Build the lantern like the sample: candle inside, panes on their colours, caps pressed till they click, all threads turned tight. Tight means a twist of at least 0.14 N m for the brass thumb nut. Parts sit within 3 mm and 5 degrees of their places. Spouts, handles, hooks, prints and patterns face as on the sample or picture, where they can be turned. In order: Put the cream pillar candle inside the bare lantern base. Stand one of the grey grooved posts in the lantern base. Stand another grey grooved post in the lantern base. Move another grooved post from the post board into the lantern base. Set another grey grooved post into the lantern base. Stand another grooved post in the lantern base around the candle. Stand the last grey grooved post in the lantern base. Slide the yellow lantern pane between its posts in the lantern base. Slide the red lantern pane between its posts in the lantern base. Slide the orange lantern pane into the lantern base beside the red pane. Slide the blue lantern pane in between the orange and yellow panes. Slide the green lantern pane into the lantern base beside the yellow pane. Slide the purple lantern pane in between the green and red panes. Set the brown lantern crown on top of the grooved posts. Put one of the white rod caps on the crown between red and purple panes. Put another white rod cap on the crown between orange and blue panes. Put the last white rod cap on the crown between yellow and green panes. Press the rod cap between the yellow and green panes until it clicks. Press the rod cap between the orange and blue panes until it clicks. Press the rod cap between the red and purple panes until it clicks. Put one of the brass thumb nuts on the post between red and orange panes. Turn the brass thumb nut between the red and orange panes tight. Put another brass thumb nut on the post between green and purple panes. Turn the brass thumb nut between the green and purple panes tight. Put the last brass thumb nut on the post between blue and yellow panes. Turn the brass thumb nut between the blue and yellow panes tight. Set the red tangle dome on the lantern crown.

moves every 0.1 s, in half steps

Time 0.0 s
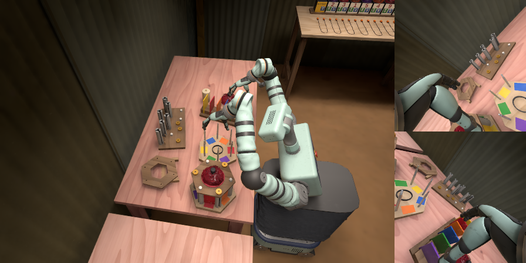C549 R551721504500600500401500515081t513490603i518589604m503590605e601723552 L515703430500600500599500484081t513510603i518411604m503410605e547701365

R503496496 L503498496
R503494496 L503494496
R505486497e502490498 L505486497e506488499
R507478497e510480500 L507478497e513474496
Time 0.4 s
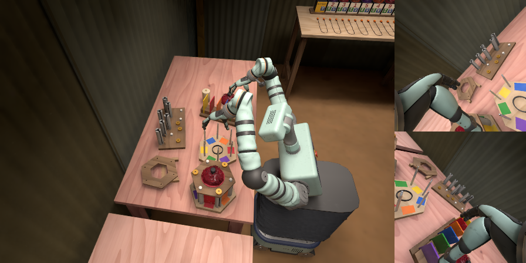C549 R551719504500600500401500515081t513490603i518589604m503590605e601722552 L515702430500600500599500485081t513510603i518411604m503410605e548700365

R509470498502500502500e515470499 L509470498502500502500e515466495
R507466497e516464499 L509466498e515464497
R505460497e517456497 L505460497e515458499
R503454496e517450497 L503456496e516452499
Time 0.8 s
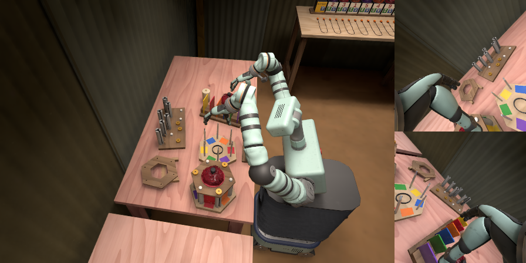C549 R552711504499600501401499515081t513490603i518589604m503590605e606713551 L517693430499600500599501484081t513510603i518411604m503410605e553690364

R503448496e515448497 L503450496e518448501
R503446496e513446494 L503446496500500502500e517450505
R502450498500500502500e513450496 L502452498e513454505
R502454498e513452496 L500456498e512456502
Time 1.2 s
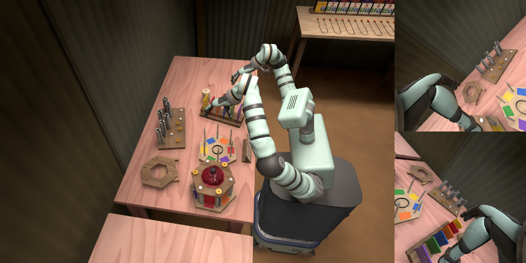C549 R553700504499600500401499515081t513490603i518589604m503590605e609701550 L517683430499600500599501484081t513510603i518411604m503410605e558678364

R501456496e515450497 L500456498e512456502
R501456496e513450496 L503458496e512456502
R503456496e513452496 L503458496e512458502
R502460498e511456496 L503460496e509460504
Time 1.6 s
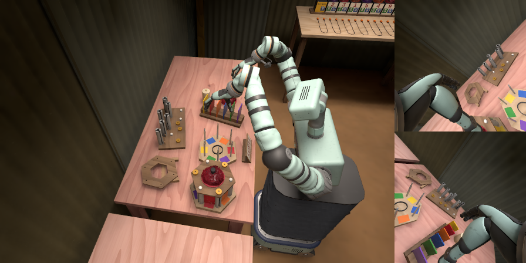C549 R553691503499600500401499515081t513490603i518589604m503590605e613690549 L517674430499600500599501484081t513510603i518411604m503410605e561668364

R502458498e509456496 L500458498e509462504
R500458498e509454496 L500460498e509462506
R501460496e509456496 L502460498e509462504
R503460496e507458497 L503460496e507462503
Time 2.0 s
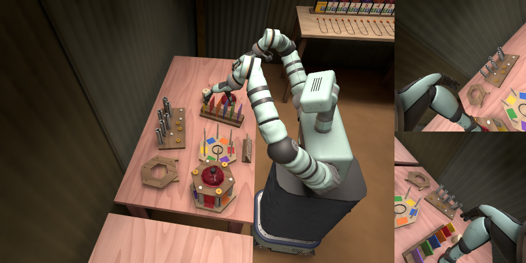C549 R552683503499600500401499515081t513490603i518589604m503590605e616680548 L517665430499600500599501484081t513510603i518411604m503410605e564659365

R503454496e507454495 L501458496e509460506
R502456498e507454495 L501458496e509462506
R500460498e507458495 L501460496e507464505
R500460498e505458495 L500460498e507464507
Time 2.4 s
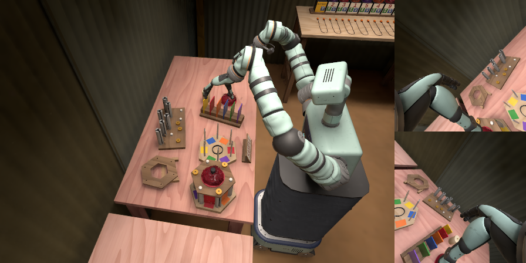C549 R552674504499600500401499515081t513490603i518589604m503590605e618670548 L517656430499600500599501484081t513510603i518411604m503410605e566650366

R500460498e505458497 L500460498e507464507
R501456496500500500500e505456495 L502456498e509462508
R503456496e503456494 L503458496e507462507
R503460496e505458497 L503460496e507464505
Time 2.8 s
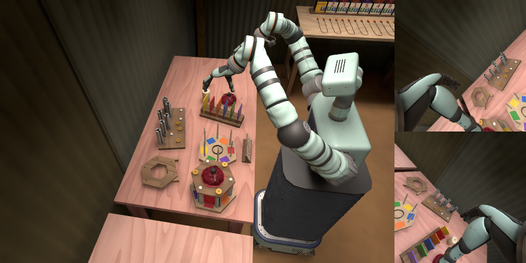C549 R552665504499600500401499515081t513490603i518589604m503590605e619661547 L517648430499600500599501484081t513510603i518411604m503410605e569641367

R500460498e505458497 L501462496e505464507
R500458498e503458496 L498460498e504464509
R501456496e503458496 L500458498e506462509
R501458496e503458496 L503460496500500498500e505464507
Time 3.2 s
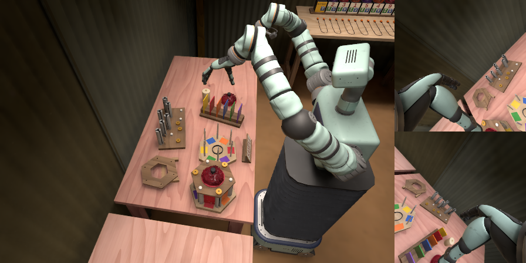C549 R552658504499600500401499515081t513490603i518589604m503590605e621651546 L516640430499600500599501484081t513510603i518411604m503410605e570633368

R502460498e503458496 L501460496e505464507
R502458498500500500500e503458496 L501460496e505462507
R501458496e501458496 L501458496e505464507
R501458496e501458496 L500458498e503466507
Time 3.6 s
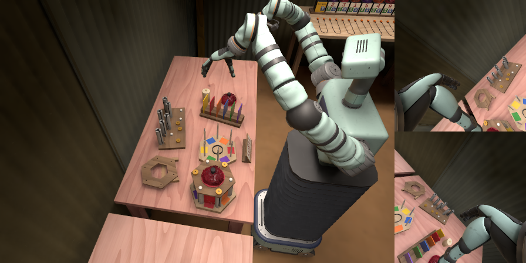C549 R552649504499600500401499515081t513490603i518589604m503590605e622642545 L516632430500600500599500485081t513510603i518411604m503410605e572625369

R500458498e501458496 L500460498e501464504
R500458498e500458498 L501458496e501462504
R501458496e501456496 L503456496e503462505
R503458496e501456496 L502458498e501464506
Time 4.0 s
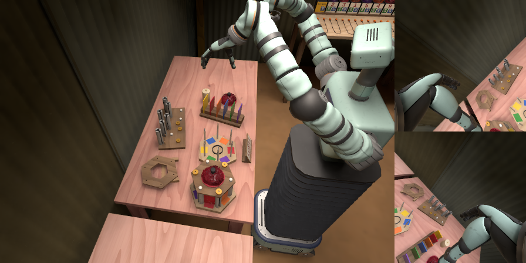C549 R551640504499600500401499515081t513490603i518589604m503590605e622633545 L516622430500600500599500484081t513510603i518411604m503410605e572616370

R503458496500500500500e500458498 L500462498e499464504
R500462498e500460500 L501466496e498464500
R500470498e502464500 L501472496e496468497
R501478496e500474500 L501478496e496478499
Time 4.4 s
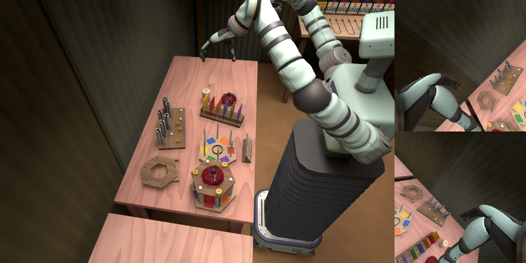C549 R551633504499600500401499515081t513490603i518589604m503590605e623624545 L515615430500600500599500485081t513510603i518411604m503410605e572608370

R503486496e498486500 L503484496e498490502
R503492496
hold
hold
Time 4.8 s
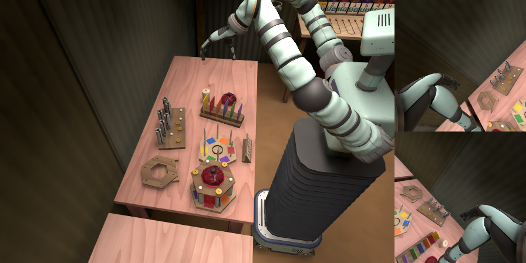C549 R551632504499600500401500515081t513490603i518589604m503590605e623622545 L515615430500600500599500485081t513510603i518411604m503410605e572607370

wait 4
Ri501500500m501500500
Ri502500500
Rm502500500
hold
L503496496
hold
hold
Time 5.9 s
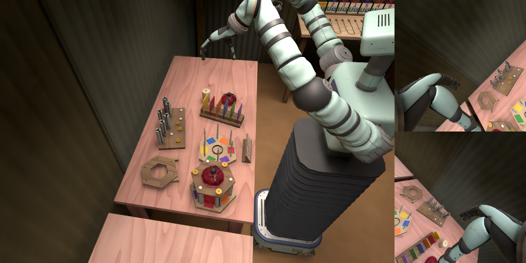C549 R551632504499600500401499515081t513490603i520589604m505590605e623622545 L515614430500600500599500485081t513510603i518411604m503410605e572607370

B501499503
B503497514
B507493531
R498498500500500498500 B512489547
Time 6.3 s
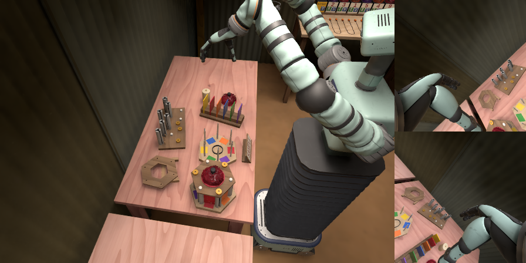C549 R549632502499600500401499512081t513490603i520589604m505590605e616622545 L515614427499600500599501487081t513510603i518411604m503410605e573607369

B515487558
B516486563
B515486561
B513488553
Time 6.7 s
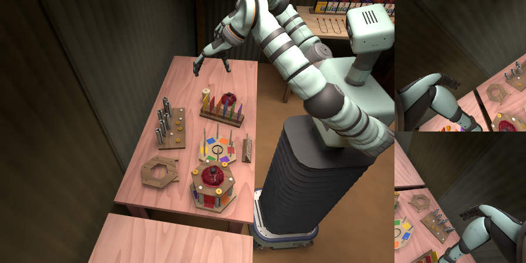C549 R527632489500600500400500493081t513490603i520589604m505590605e588622544 L508615409500600500600500507081t513510603i518411604m503410605e578607363

B509492539
B505496522
B502497511
B503495517
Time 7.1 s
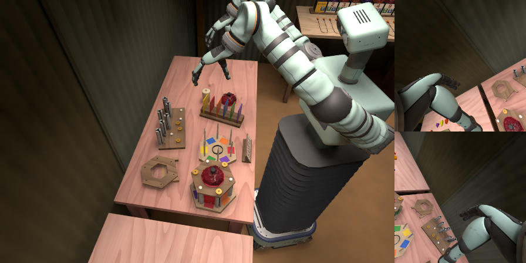C549 R520632481500600500401500484081t513490603i520589604m505590605e577622542 L509614400500600500599500516081t513510603i518411604m503410605e582607360

B505491533
B508486548
B510483558
B511482563
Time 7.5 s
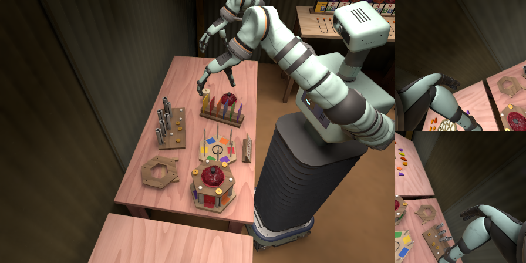C549 R514631472500600500404500474081t513490603i520589604m505590605e558622538 L511614390499600500596501526081t513510603i518411604m503410605e587607359

B510483560
B508485551
B506490537
B503495520
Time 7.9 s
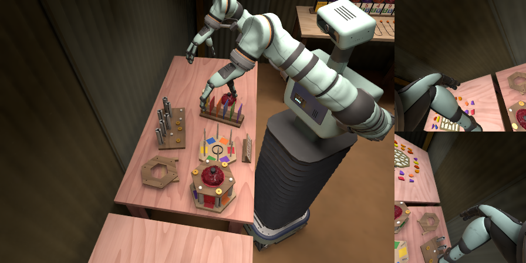C549 R501632457500600500410500457081t513490603i520589604m505590605e538622530 L513615375500600500590500543081t513510603i518411604m503410605e595607357

hold
hold
hold
hold
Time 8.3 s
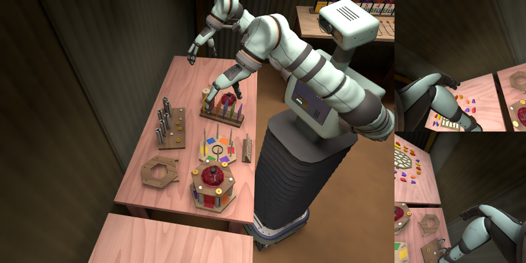C549 R502632455500600500410500456081t513490603i520589604m505590605e537622530 L515614374499600500590500544081t513510603i518411604m503410605e596607358

hold
hold
hold
hold
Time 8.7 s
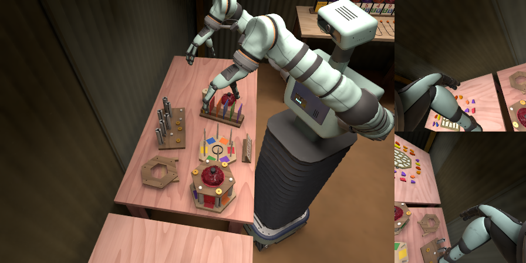C549 R501632455500600500410500456081t513490603i520589604m505590605e537622530 L514614374500600500590500544081t513510603i518411604m503410605e595607358

hold
R506494499i500499501
R504488503500504500500t500506501i500492501m500494500 L507498497
R502484511500508500500t500510501i500493501m500489500 L507498495
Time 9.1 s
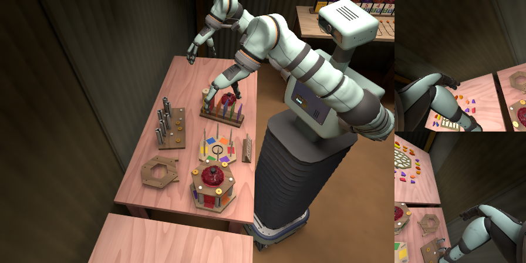C549 R502631455500600500410500456081t513490603i520589604m505589605e537622530 L515614374500600500590500544081t513510603i518411604m503410605e596607358

R503496529500516500500t500508501i500496500m500495500 L510498492
R507512550500522500500t500505500i500502499m500495500 L514498488
R510532567500526500500i501503498m500497500 L521496484
R510548577500528500500i501504498 L526496481
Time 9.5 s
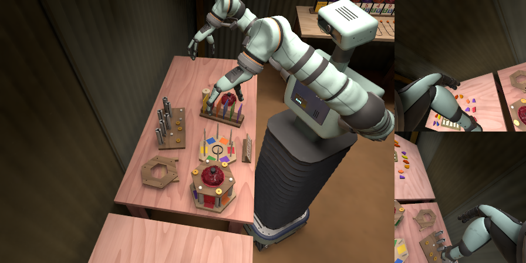C549 R502634466500600500404500471068t513499604i519579607m505580605e542623537 L517614371500600500590500544081t513510603i518411604m503410605e598607355

R509560579500528500500i501504498 L529496477
R508564577502526500500i500504498 L530498473
R506566576502526500500t500504500i500506498m500498500 L532498469
R506568574502524498500t500514501i500501500m500494500 L535498464
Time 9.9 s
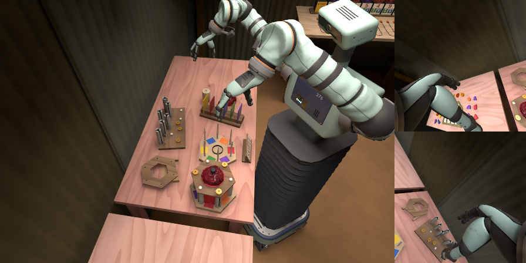C549 R503647481500600500401499489066t513500604i520579607m505579605e553630551 L522614367499600500590501544081t513510603i518411604m503410605e603607348

R507568573500524498500t500499500i500503498m500501500 L538498462
R507568573500524500500t500496500m500502500 L542496461
R509568573500522500500i500502498 L544496460
R508568575502522500500i500503499 L547496458
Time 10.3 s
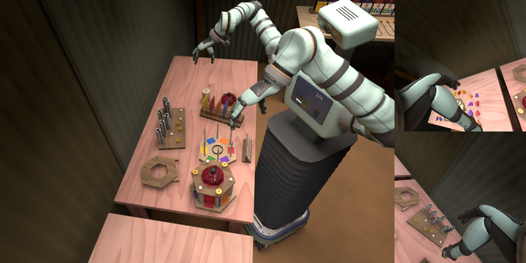C549 R504665500500600499400500509065t513501605i519579607m505578605e568635560 L531614358499600500590501544081t513510603i518411604m503410605e611608340

R506568574502522500500i501503498 L547498456
R507568573500522500500i501503498e554514518 L547498454
R507568573500524500500t500511501i500502500m500494500e548514515 L547498454
R507568573502524500500t501526499i499495501m500487499 L547498454
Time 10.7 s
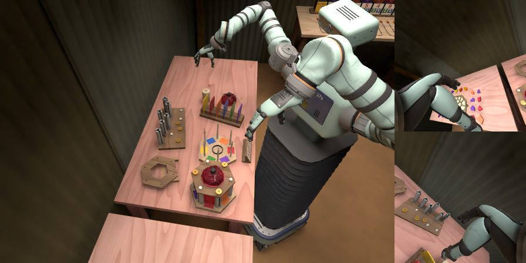C549 R505681516500600499403500526064t513502605i520579607m505578605e580637564 L541615348499600500590501544081t513510603i518411604m503410605e620610333

R507570573502522500500t502539493i499486501m500481497 L547496454
R507570573500522500500t500490499i500502498m500506500 L547496456
R507570573500524500500i501504497m500512501 L547496458
R507572571502524500500e512506502 L545496458
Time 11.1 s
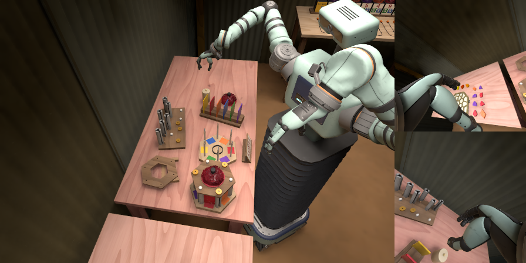C549 R505695530500600499408500540039t513520605i519573607m506570605e587637565 L549615340499600500590501544081t513510603i518411604m503410605e629613328

R506576566502524500500 L542498459
R504576564500524500500 L540498461
R505578562500524500500i500501500 L538498462
R505582558502524500500 L535498466
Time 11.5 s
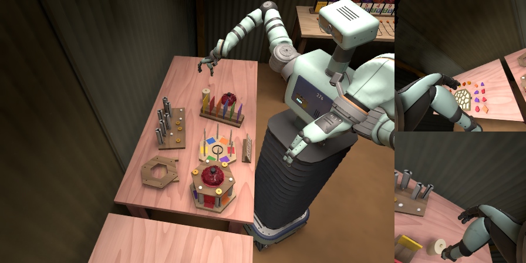C549 R506713545500600499417501556065t513500605i520578605m505578605e585638565 L558614331499600500590501544081t513510603i518411604m503410605e637615325

R504586554502524500500e458510498 L532498469
R503588547502524502500e441508491 L530496471
R502590541502524502500e418502480 L527496477
R502590533500524500500e409510475 L522498480
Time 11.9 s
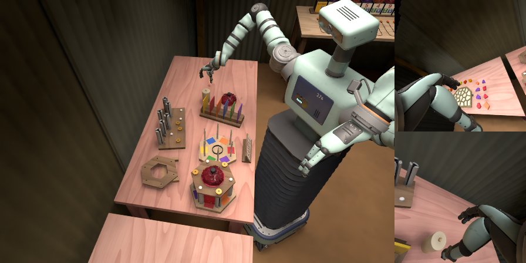C549 R507736558500600500430500572066t513500605i520579605m505578605e571639562 L565615324499600500590501544081t513510603i518411604m503410605e642618323

R502582521500522500500 L517498483
R502570511500516500500 L515498487
R501548504502510500500 L512498490
R504528501502506500500 L509496494
